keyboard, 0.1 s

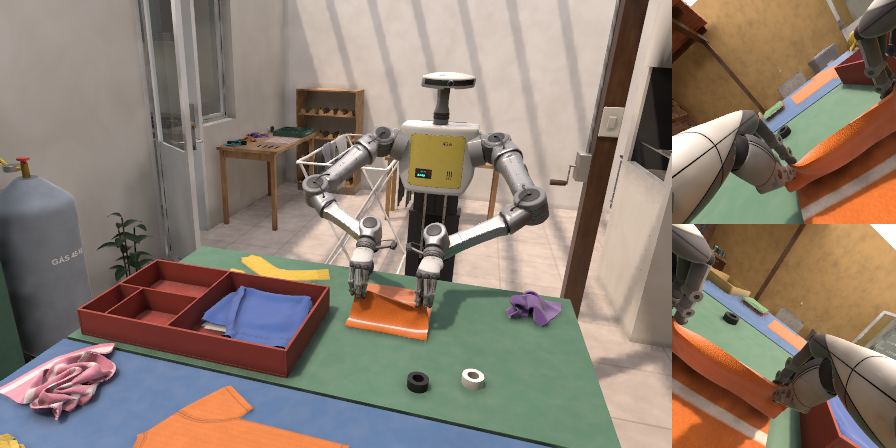R 93 708 1318, -11 93 -35, -27 -37 -89, 0, tips 17 42 135, 26 55 136, 9 55 138, -11 51 132. L 272 708 1264, -10 93 -35, 27 37 89, 0, tips 17 -40 134, 26 -55 136, 2 -52 135, -11 -50 131. Base. Camera 1595, 1 34 94, 100 -2 0

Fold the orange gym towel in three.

R> d2 f5 w4 k1 L> d2 f5 w4
